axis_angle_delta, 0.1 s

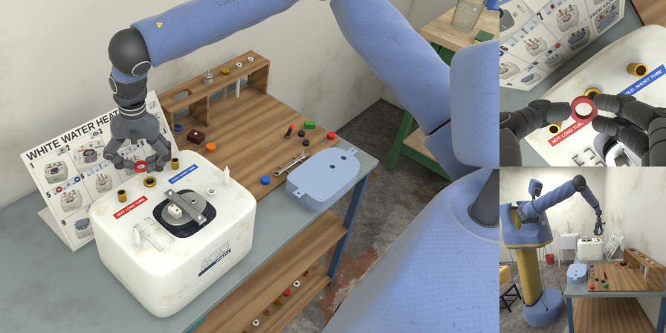R 767 112 258, 1 -1 -100, -59 -81 0, 26, tips 0 -26 159, 15 22 160, -15 23 160. Base. Camera -12 527 1113, 50 -52 -70, -67 -74 7

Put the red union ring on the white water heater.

position: -1.3 5.0 -0.1; rotation: 0.99 -0.04 0.12 0.3; gripper: 1.1; thumb: 0.0 0.4 -0.1; index: 0.0 -0.4 -0.1; middle: 0.0 -0.5 -0.2
base: 0.0 0.0 0.0
